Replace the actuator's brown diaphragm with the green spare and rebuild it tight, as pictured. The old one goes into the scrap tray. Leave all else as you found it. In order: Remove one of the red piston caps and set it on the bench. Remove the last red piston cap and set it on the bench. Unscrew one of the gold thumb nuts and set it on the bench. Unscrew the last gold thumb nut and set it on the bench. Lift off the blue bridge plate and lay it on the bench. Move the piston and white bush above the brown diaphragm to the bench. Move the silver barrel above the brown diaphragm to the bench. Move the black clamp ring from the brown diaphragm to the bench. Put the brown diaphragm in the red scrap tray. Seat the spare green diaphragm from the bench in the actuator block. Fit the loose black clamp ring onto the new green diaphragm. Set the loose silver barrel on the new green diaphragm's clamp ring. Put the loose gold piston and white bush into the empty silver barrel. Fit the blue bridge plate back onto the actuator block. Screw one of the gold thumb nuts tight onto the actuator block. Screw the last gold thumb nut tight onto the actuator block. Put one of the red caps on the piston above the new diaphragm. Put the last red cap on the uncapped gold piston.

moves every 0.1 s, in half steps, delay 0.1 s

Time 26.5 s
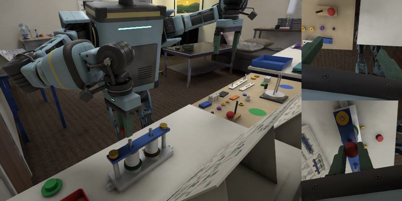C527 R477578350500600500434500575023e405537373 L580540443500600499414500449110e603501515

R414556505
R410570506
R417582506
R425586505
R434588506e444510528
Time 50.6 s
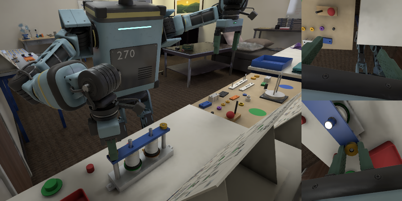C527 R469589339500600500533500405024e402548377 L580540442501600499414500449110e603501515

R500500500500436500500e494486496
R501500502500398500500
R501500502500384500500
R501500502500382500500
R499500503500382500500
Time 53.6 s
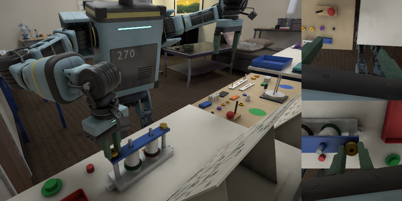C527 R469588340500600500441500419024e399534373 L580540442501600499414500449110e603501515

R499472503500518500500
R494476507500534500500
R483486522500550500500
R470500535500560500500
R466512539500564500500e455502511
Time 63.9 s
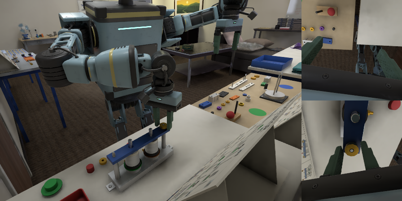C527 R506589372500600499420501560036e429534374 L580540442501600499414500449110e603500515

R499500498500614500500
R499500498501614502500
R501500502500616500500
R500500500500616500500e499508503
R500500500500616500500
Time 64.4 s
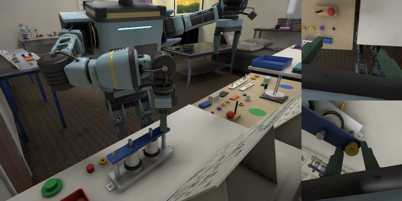C527 R506589371500600500505500600036e429537374 L580540442501600499414500449110e603501515

R500498500500616500500
R500502500502616499500
R500500500500616500500e499510503
R500500500500616500500
R500500500500616500500
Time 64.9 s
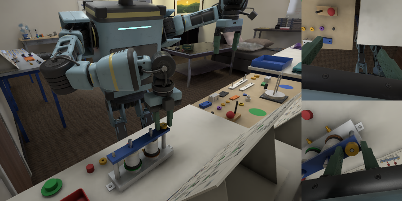C527 R506589372500600500595500531036e429540375 L580540442501600499414500449110e603501515

R500502500500616500500
R500500500500614500500e501512502
R500500500500614500500
R500498500500616500500
R501500502500586500500
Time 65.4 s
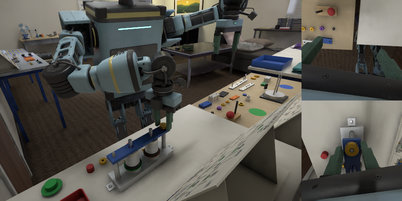C527 R506589372500600500579500438036e429544376 L580541442501600499414500449110e603501515

R500502500500538500500
hold
hold
R500500500500500500464
hold
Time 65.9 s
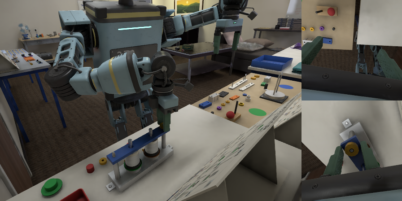C527 R506589372500600500540500408036e430546377 L580540442501600499414500449110e603501515

hold
hold
hold
R500500500500468500500
R500500500500420500500e496482495
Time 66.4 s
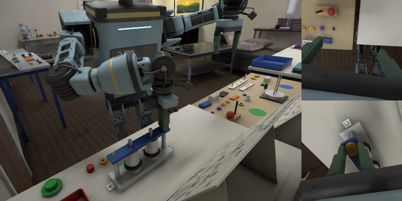C527 R506589372500600500539500408025e430546377 L580540442501600499414500449110e603501515

R500500500500390500500
R500500500500382500500
R500498500500382500500
R500498500500382500500e497482493
R500498500500382500500
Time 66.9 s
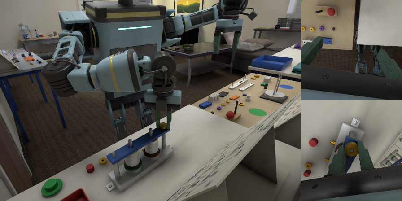C527 R506589372500600500599500489025e429542376 L580540442501600499414500449110e603501515

R500498500500380500500
R500498500500380500500
R500498500500382500500e497482497
R498498501500382500500
R498498501500382500500
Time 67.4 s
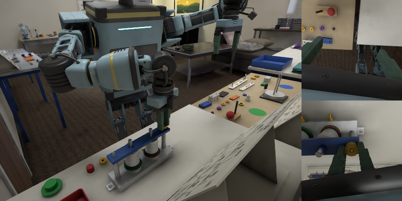C527 R507589372500600500553500585025e429538374 L580540442501600499414500449110e603501515

R500498500500380500500
R500498500500380500500e499484498
R500498500500382500500
R500498500500382500500
R500498500500382500500
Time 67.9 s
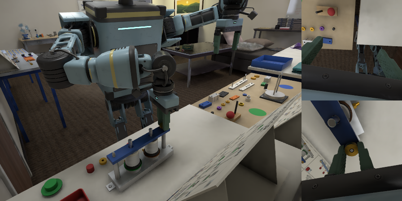C527 R506589372500600500446500584024e429535374 L580540442501600499414500449110e603500515

R500498500500384500500e499486496
R500498500500386500500
R500498500500388500500
R500498500500388500500
R500498500500386500500e499488498
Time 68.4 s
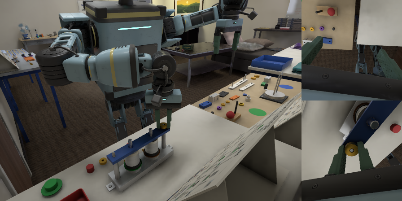C527 R506589372500600500400500492024e429532373 L580540442501600499414500449110e603501515

R500498500500404500512
R500498500500448500500
hold
hold
R500502500500518500500
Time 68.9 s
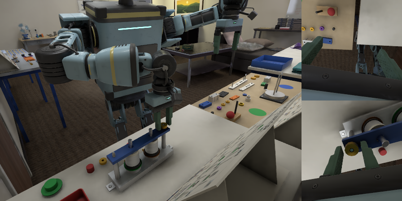C527 R506588372500600500419500441036e429531373 L580540442501600499414500449110e603501515

R500502500500562500500
R500500500500598500500
R500500500500612500500e498504501
R500500500500614500500
R500500500500614500500
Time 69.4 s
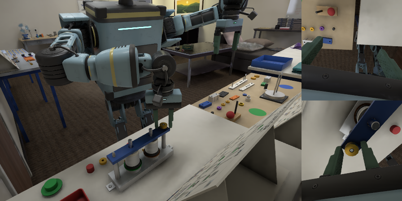C527 R506589372500600500401500510036e429532373 L580540442501600499414500449110e603501515

R500500500500614500500
R500500500500612500500e501506502
R500500500500612500500
R500500500501614502500
R498502501501614502500
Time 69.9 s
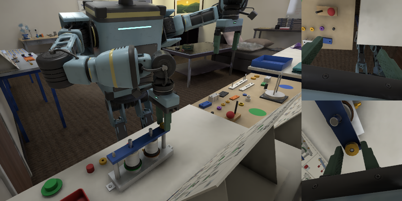C527 R506588371500600500461501592036e429534374 L580540443501600499414500449110e603501515

R500500500500614500500e498506501
R500500500500612500500
R500500500500612500500
R500500500500614500500
R500500500500614500500e498508501
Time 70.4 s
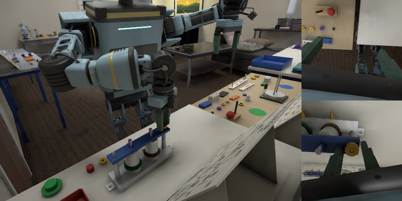C527 R506589372500600500562500578036e429537374 L580540442501600499414500449110e603501515

R500500500500614500500
R500500500500614500500
R500500500500612500500
R500500500500614500500e500512504
R500500500500614500500
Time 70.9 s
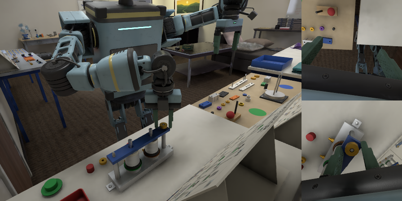C527 R506589372500600500598500482036e429541375 L580540442501600499414500449110e603501515

R500500500500612500500
R500502500500594500500
R500500500500552500500
R500500500500516500500
R500500500
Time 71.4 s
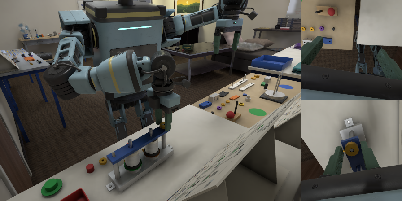C527 R506589372500600500559500419036e430545376 L580540442501600499414500449110e603501515

hold
R500500500500498500464
hold
hold
hold
R500500500500482500500e499490496
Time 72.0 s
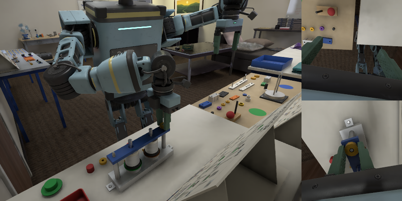C527 R506589372500600500559500419025e430545376 L580540442501600499414500449110e603501515

R500500500500436500500
R500500500500398500500
R500500500500384500500
R500500500500382500500e498482494
R500500500500382500500
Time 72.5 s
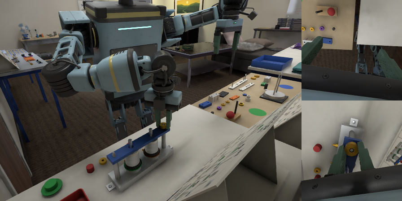C527 R506589372500600500596500472025e429542375 L580540442501600499414500449110e603501515

R500500500500380500500
R500500500500380500500
R498500501500382500500e499482496
R498500501500382500500
R500500500500380500500
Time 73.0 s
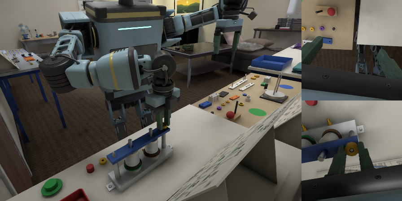C527 R506589372500600500567500574024e429538374 L580540442501600499414500449110e603501515

R500500500500382500500
R500500500500382500500
R500500500500380500500e499484496
R500500500500380500500
R500500500500380500500
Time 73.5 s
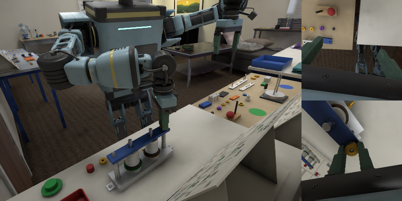C527 R506589372500600500463500593024e429535374 L580540442501600499414500449110e603501515

R500500500500382500500
R500500500500384500500e499488498
R500500500500386500500
R500500500500386500500
R500500500500386500500
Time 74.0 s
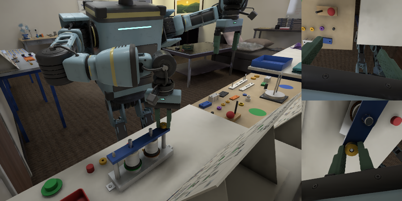C527 R506588372500600500400500509024e429532373 L580540443501600499414500449110e603501515

R500500500500388500500e499488498
R500500500500396500512
R500500500500434500500
R500500500500476500500
hold
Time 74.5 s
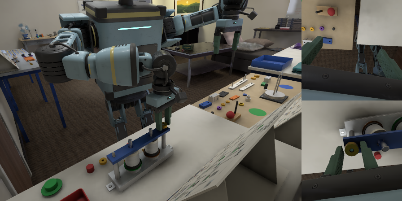C527 R506589372500600500433499426036e429530373 L580540443501600499414500449110e603501515

R500498500500508500500
R500498500500548500500
R500500500500590500500
R500502500500610500500
R500500500500614500500e500504500
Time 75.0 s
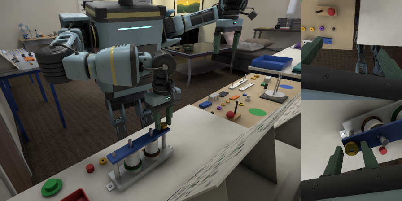C527 R506588372500600500412500452036e429531373 L580540443501600499414500449110e603501515

R500500500500614500500
R500500500500614500500
R500502500500614500500
R500500500500612500500e501504502
R500500500500612500500
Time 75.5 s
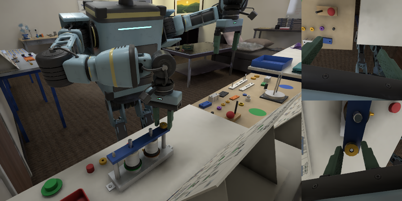C527 R506588372500600500416500554036e429534373 L580540442501600499414500449110e603501515

R500500500500614500500
R500502500501614502500
R500500500500614500500e503506501
R500500500500614500500
R498500501500612500500
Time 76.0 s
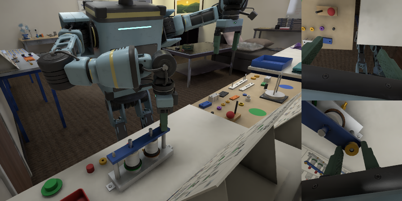C527 R507588372500600500496500600036e429536374 L580540442501600499414500449110e603501515

R500500500500614500500
R500500500500614500500e501508502
R500502500500612500500
R500500500500612500500
R500500500500614500500
